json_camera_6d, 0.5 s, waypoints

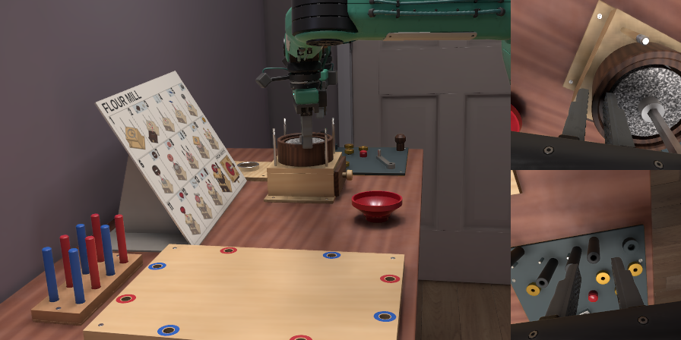R 180 -157 1789, 6 96 26, 25 -27 93, 34. L 113 -62 1436, 6 96 27, -1 -27 96, 17. Base. Camera 1253, -6 -96 -26
{"right": {"position": [0.180, -0.157, 1.789], "rotation": [-0.967, -0.009, 0.256, 0.249, -0.267, 0.931], "gripper": 0.034}, "left": {"position": [0.113, -0.062, 1.436], "rotation": [-0.998, 0.059, 0.008, -0.009, -0.271, 0.962], "gripper": 0.017}, "base": [0.000, 0.000, 0.000]}

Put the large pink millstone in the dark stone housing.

{"right": {"position": [0.180, -0.157, 1.789], "rotation": [-0.964, -0.013, 0.264, 0.258, -0.268, 0.928], "gripper": 0.034}, "left": {"position": [0.113, -0.073, 1.434], "rotation": [-0.998, 0.059, 0.007, -0.009, -0.274, 0.962], "gripper": 0.019}, "base": [0.000, 0.000, 0.000]}
